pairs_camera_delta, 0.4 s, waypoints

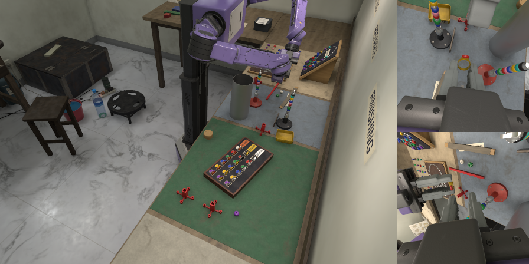R 388 -260 1257, 29 7 95, -28 96 1, 20. L 427 -285 1331, -29 95 9, -91 -30 28, 20. Base. Camera 930, -1 -71 -70

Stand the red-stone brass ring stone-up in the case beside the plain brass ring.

R: position x=+13 y=-6 z=+26 rotation rx=+1.6 ry=+0.9 rz=+1.2 | L: position x=-14 y=+12 z=-21 rotation rx=-2.7 ry=+0.5 rz=+0.5 grip=-20
